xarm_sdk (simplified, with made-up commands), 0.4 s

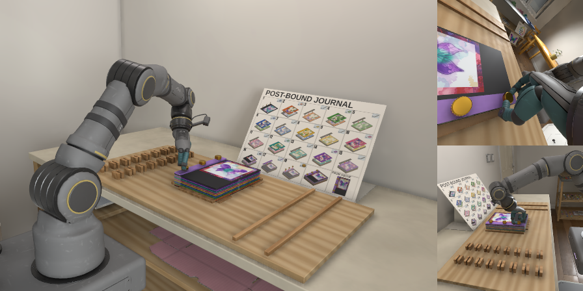R 447 65 890, 1 0 -100, -74 -68 0, 8, tips 16 25 90, 15 53 92, 6 38 53. Base. Camera -265 -634 1254, 75 60 -28, 64 -77 5
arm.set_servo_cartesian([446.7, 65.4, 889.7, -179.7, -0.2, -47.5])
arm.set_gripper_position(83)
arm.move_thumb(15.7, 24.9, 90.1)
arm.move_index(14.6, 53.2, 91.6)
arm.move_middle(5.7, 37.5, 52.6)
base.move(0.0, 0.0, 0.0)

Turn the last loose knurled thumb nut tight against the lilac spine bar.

arm.set_servo_cartesian([447.0, 62.8, 889.4, -179.9, -0.1, -22.0])
arm.set_gripper_position(112)
arm.move_thumb(15.8, 22.5, 90.1)
arm.move_index(14.7, 55.2, 91.7)
arm.move_middle(5.7, 37.6, 52.5)
